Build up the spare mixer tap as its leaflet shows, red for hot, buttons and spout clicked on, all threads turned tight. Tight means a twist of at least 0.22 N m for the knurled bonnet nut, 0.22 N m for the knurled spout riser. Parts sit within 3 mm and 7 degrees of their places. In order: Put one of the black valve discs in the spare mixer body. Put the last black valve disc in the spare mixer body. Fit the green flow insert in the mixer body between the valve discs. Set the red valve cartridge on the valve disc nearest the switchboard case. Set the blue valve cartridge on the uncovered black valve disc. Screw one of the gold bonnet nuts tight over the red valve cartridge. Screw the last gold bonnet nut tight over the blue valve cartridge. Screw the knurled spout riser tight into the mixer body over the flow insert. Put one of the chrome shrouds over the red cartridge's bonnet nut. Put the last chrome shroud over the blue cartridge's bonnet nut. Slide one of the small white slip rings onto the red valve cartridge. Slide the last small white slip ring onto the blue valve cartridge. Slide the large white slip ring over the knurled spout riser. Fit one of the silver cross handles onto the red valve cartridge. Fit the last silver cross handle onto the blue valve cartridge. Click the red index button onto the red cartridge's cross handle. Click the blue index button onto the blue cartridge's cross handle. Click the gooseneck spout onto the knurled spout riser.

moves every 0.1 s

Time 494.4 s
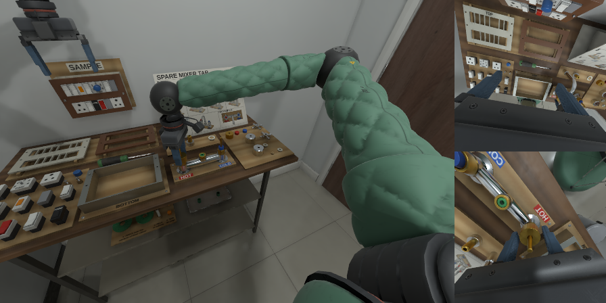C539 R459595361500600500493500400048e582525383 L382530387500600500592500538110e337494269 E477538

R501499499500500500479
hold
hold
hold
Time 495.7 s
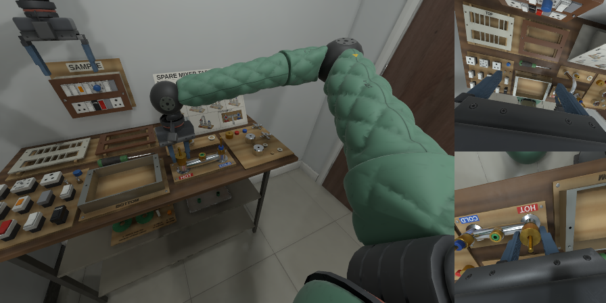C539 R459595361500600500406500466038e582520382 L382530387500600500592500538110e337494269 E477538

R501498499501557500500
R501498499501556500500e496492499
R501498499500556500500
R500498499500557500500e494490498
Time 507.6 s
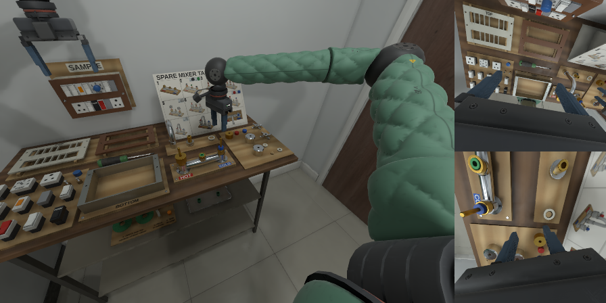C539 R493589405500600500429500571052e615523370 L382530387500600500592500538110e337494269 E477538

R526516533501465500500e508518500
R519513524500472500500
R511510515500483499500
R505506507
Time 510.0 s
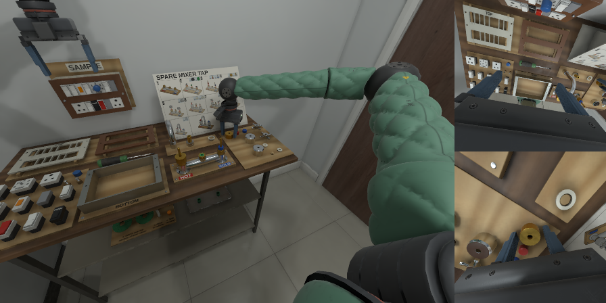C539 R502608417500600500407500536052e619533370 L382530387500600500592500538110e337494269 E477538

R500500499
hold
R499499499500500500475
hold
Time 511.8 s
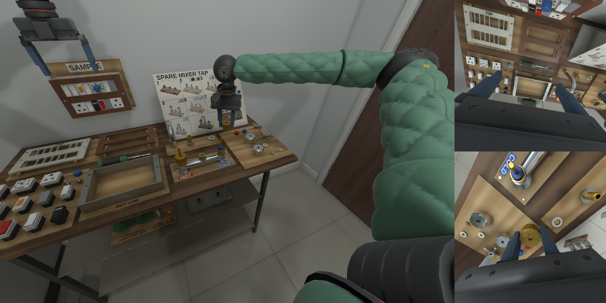C539 R499584400500600501401500516039e621524367 L382530387500600500592500538110e337494269 E477538

R490476452499481500500e494491501
R490482452499481500500e492495503
R490490455499482500500e491497504
R493501466500489500500e491501505
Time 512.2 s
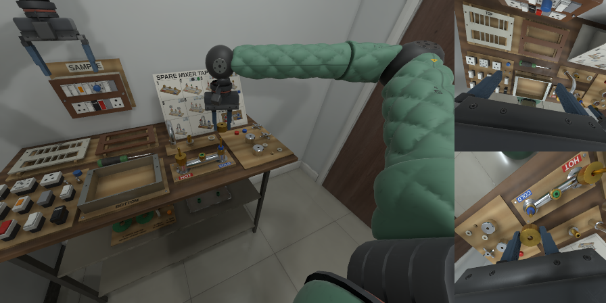C539 R494577381500600500401500489039e620521367 L382530387500600500592500538110e337494270 E477538

R496509479500496500500e493503505
R498510491
R499507496
R500504498
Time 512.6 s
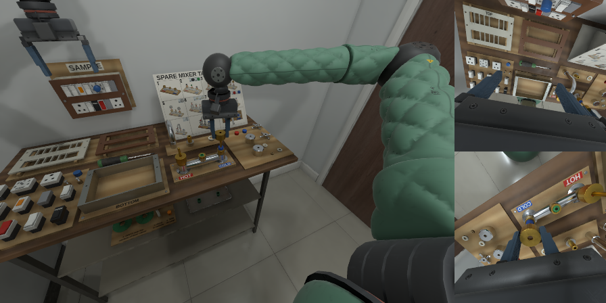C539 R493581375500600500401500485039e619522367 L382531387500600500592500538110e337494270 E477538

R500501499
hold
hold
hold
R500503499
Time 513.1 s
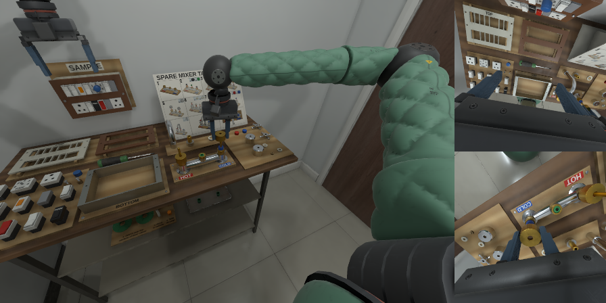C539 R493582375500600500401500486039e619522367 L382530387500600500592500538110e337494270 E477538

R500508499
R500508499
R500505499
R499503499
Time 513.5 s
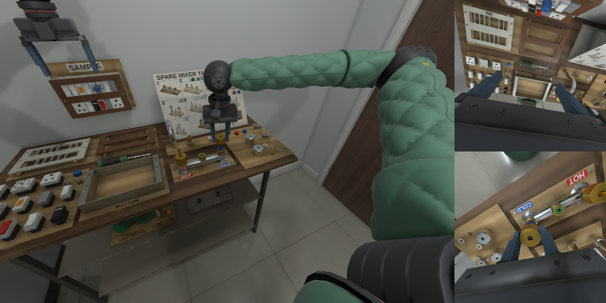C539 R494586376500600500401500486039e619524368 L382531387500600500592500538110e337494269 E477538

R499502499
hold
R500499499
hold
hold
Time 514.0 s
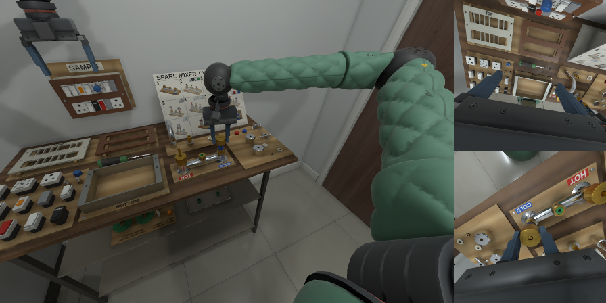C539 R493587376500600500401500486039e619524368 L382531387500600500592500538110e337494269 E477538

R500504498
R500510498
R500514499
R500513499e494506504
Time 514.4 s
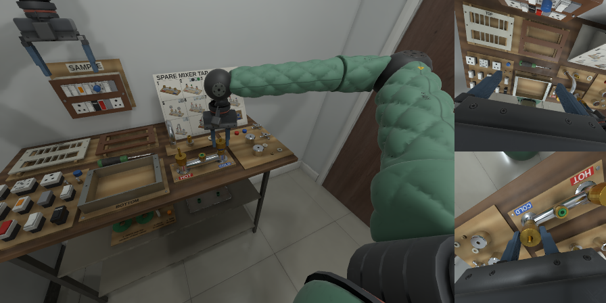C539 R494592376500600500401500486039e619526368 L382531387500600500592500538110e337494270 E477538

R500510499e495503503
R499505499500503500500
R499502498500523500500
R499500498500544500500e495499503
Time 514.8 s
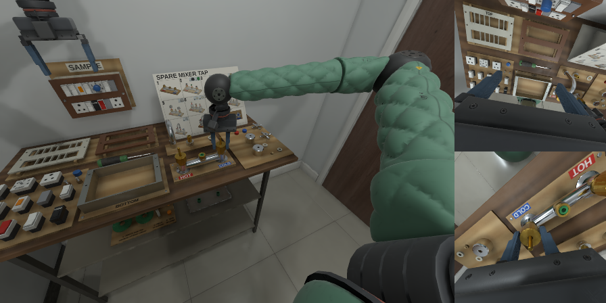C539 R493594376500600500400500508039e619526369 L382530387500600500592500538110e337494270 E477538

R499499499500555500500
R499499499500557500500e496497502
R500499499500557500500e496495501
R500499499500557500500
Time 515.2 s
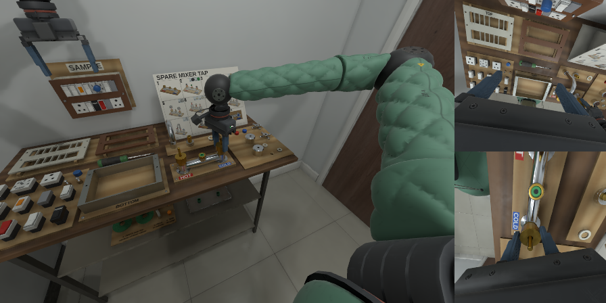C539 R493594376500600500438500579039e619524368 L382530387500600500592500538110e337494270 E477538

R500499499501557500500e496495501
R500499499501557500500
R500499499501557500500e493496502
R500499498501557500500e493495502
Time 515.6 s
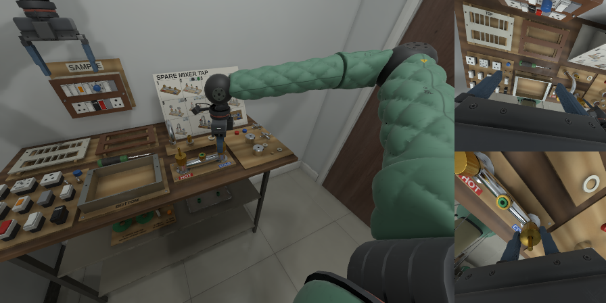C539 R493594376500600500515500599039e618522368 L382530387500600500592500538110e337494270 E477538

R500499498501557500500
R500499498501558500500e494494501
R500499498501557500500
R500499498500558499500e493493502
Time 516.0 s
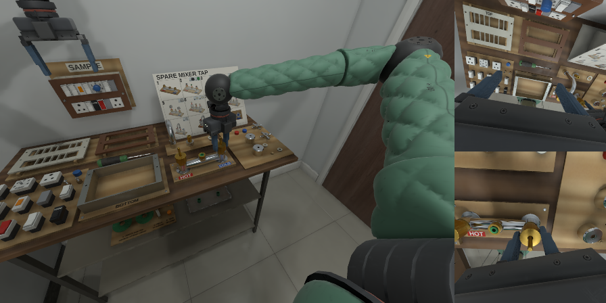C539 R493594376499600500584501554039e618519367 L382530387500600500592500538110e337494269 E477538

R500499498500557499500
R500499498500557499500e492493502
R500499498501557499500
R499499498501556499500e492492502
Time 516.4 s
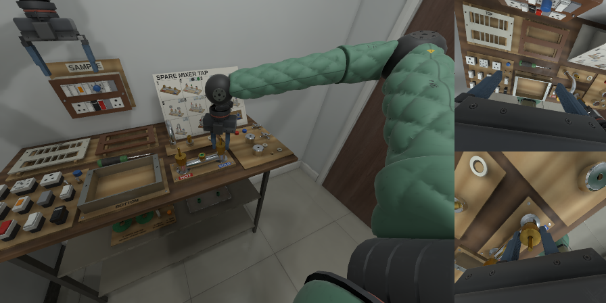C539 R493594376500600500597501475039e618516366 L382530387500600500592500538110e337494269 E477538

R499499498500557499500
R499499498500558500500e493491501
R499499498500558500500
R499499498500554500500e492491501
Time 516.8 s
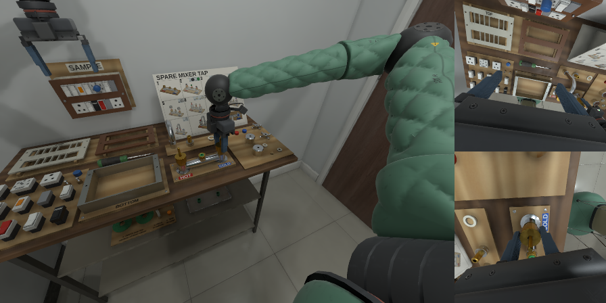C539 R494594376500600500547501412039e617512366 L382530387500600500592500538110e337494270 E477538

R499499498500534500500
R499499498500513500500
hold
hold
R499499498500500500510
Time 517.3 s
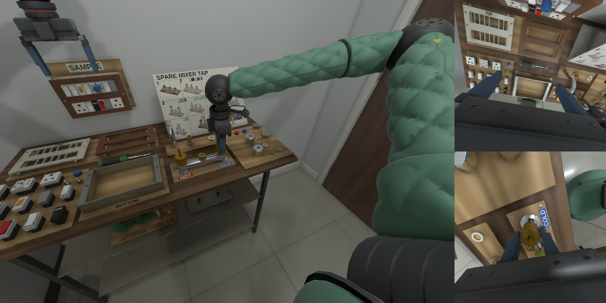C539 R494594376500600500528501404039e616510365 L382530387500600500592500538110e337494270 E477538

hold
hold
hold
R499499498500495500500
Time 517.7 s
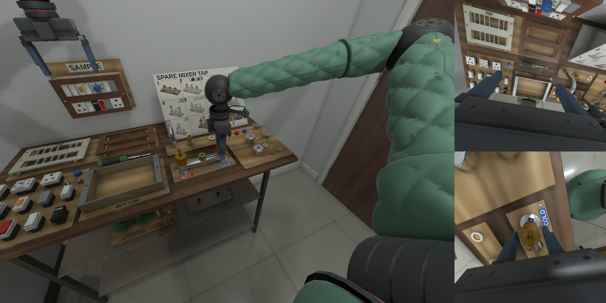C539 R493595376500600500528500404049e616510365 L382530387500600500592500538110e337494270 E477538

R500498499500477500500
R500498499500456500500
R500499499500446500500e496510505
R500499499500443500500
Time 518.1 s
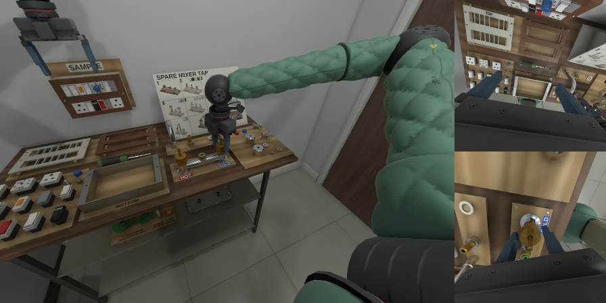C539 R493594376500600500578500438049e617513366 L382530387500600500592500538110e337494269 E477538

R500498499500443500500e495509505
R500498499500443500500
R500498499500443500500e495509505
R500499499500443500500
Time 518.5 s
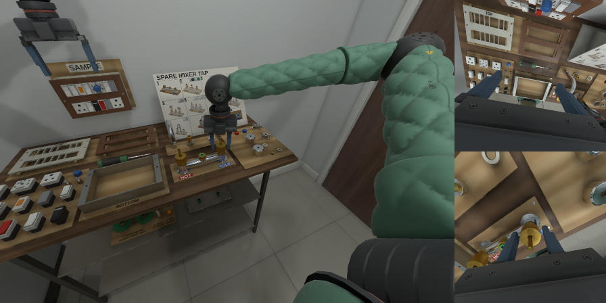C539 R493594376500600500599500516049e618517367 L382530387500600500592500538110e337494270 E477538

R500499499500444500500e496507504
R500499499500443500500
R499498498500443500500
R500498498500442500500e496507504
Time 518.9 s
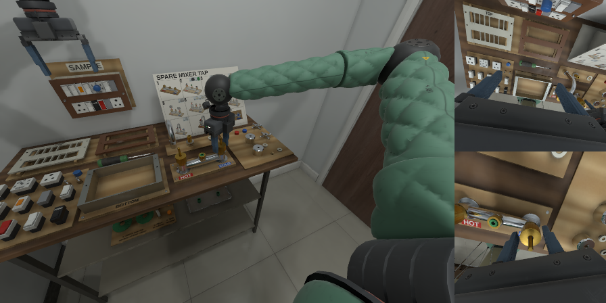C539 R493594376500600500556500583049e618520367 L382530387500600500592500538110e337494270 E477538

R500498499500444500500
R499498499500443500500
R499499499500443500500e496508505
R500499499500443500500
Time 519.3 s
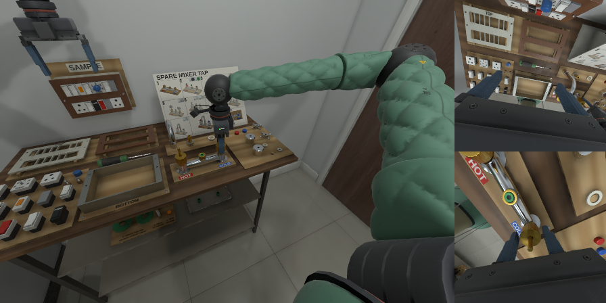C539 R493594376500600499476500597049e618523368 L382530387500600500592500538110e337494269 E477538

R500498499501444500500e495507504
R500499498501444500500
R500498498500443500500e495508504
R500498499500444500500e497505503
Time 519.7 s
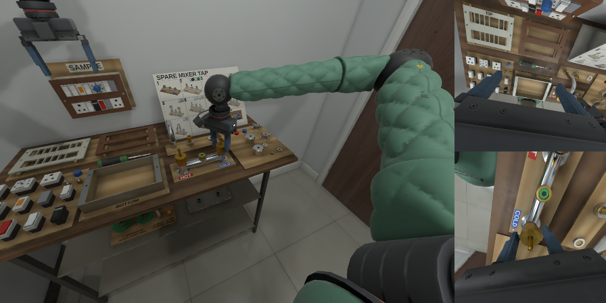C539 R493594376500600500413500548049e619525369 L382530387500600500592500538110e337494270 E477538

R500498499500442500500
R500499499500444500500e495508504
R500499499500443500500
R499498499500443500500e496507504
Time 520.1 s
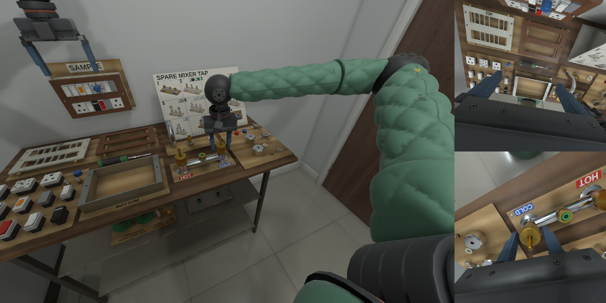C539 R494594376500600500405500469049e619528369 L382531387500600500592500538110e337494270 E477538

R500498498500443500500
R500498498500444500500e496505503
R500499499500443500500
R499498499500446500500e496504503
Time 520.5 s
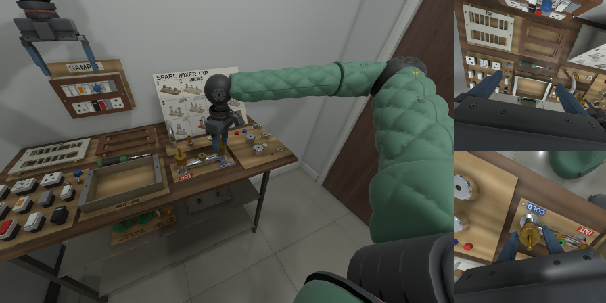C539 R493594376500600500458500409049e619530369 L382531387500600500592500538110e337494270 E477538

R500499499500467500500
hold
hold
R500498499500500500478
hold
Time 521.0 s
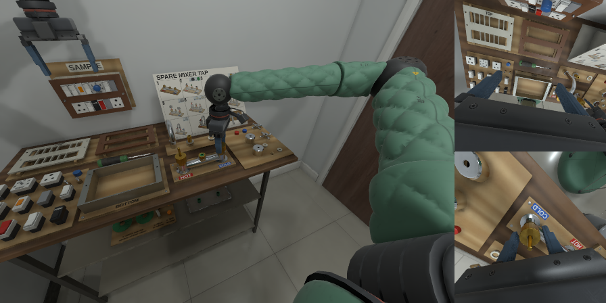C539 R494594376500600500478500403049e619530369 L382530387500600500592500538110e337494270 E477538

hold
hold
R499499498500504500500
R499499498500523500500
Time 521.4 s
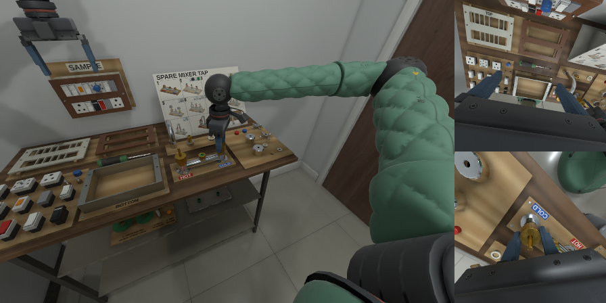C539 R494594376500600500476500403038e619530369 L382530387500600500592500538110e337494269 E477538

R499499498500544500500e496497502
R499499498500554500500
R499499498500556500500
R499499498500557500500e495497502
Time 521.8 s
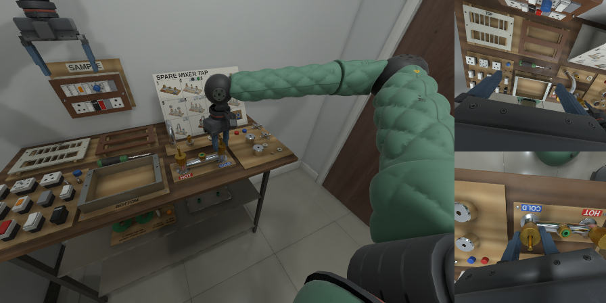C539 R493594376500600500418500443038e619529369 L382530387500600500592500538110e337494269 E477538

R499499498500557500500
R499499498500556500500e495496502
R499499498500558500500
R499499498500557500500e494495502
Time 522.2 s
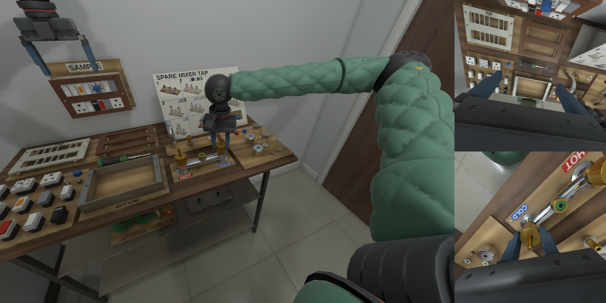C539 R493594376500600500402500521038e619526369 L382530387500600500592500538110e337494269 E477538

R499499498500557500500
R499499498500556500500e493496502
R499499498500558500500
R499499498500557499500e494494502
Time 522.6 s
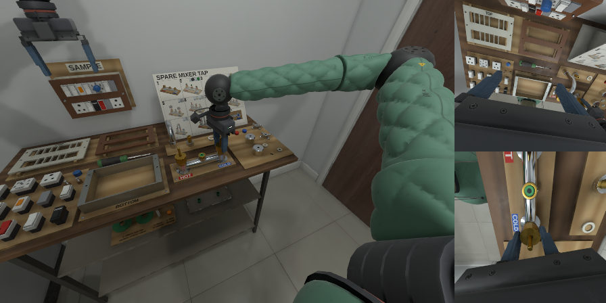C539 R493594376500600500450500587038e619524368 L382530387500600500592500538110e337494269 E477538

R499499498500556499500
R499499498500557500500e494495502
R499499498500557500500
R499499498500557499500e493495503
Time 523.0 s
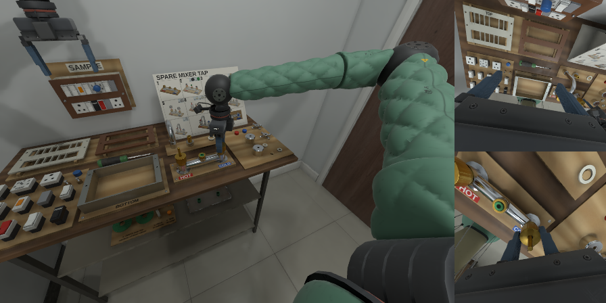C539 R493594376500600500529500596038e618521368 L382530387500600500592500538110e337494270 E477538

R499499498500557500500e492494502
R499499498500556500500
R499499498500556500500e492495502
R499499498500557500500
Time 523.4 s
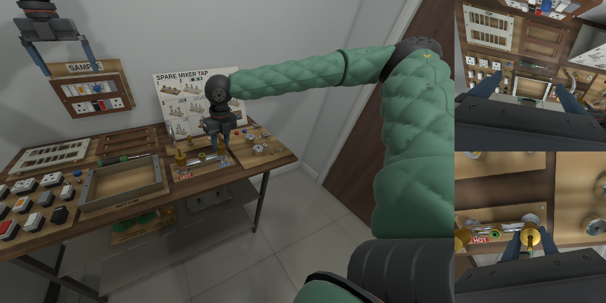C539 R493594376500600500591500542038e618518367 L382530387500600500592500538110e337494269 E477538

R499499498500556500500e494492501
R499499498500557500500
R499499498500558500500e494492501
R499499498500557500500
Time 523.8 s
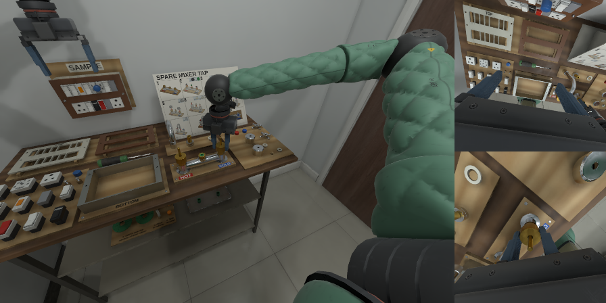C539 R493594376500600500592500462038e617515366 L382530387500600500592500538110e337494269 E477538

R499499498500556500500e493494502
R499499498500556500500
R499499498500553500500e493493501
R499499498500534500500
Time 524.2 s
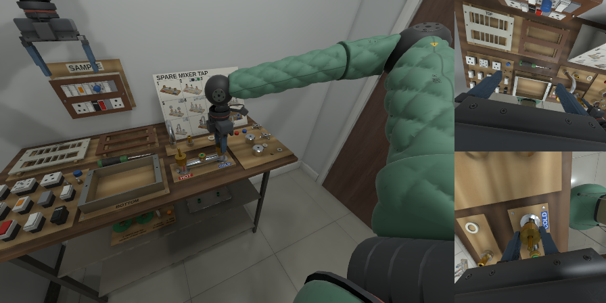C539 R493595376500600500537500407038e616511366 L382530387500600500592500538110e337494270 E477538

hold
R499499498500502500500
R499499498500500500500
hold
R499499498500500500510
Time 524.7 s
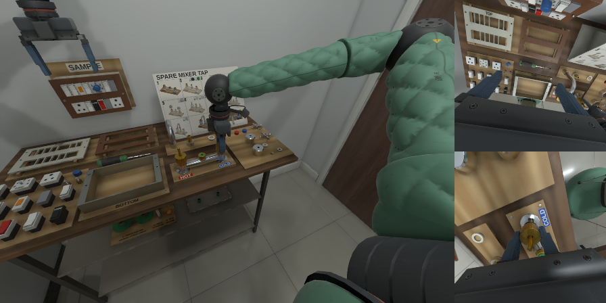C539 R493594376500600500525500403038e616510365 L382530387500600500592500538110e337494270 E477538

hold
hold
hold
R500498499500496500500
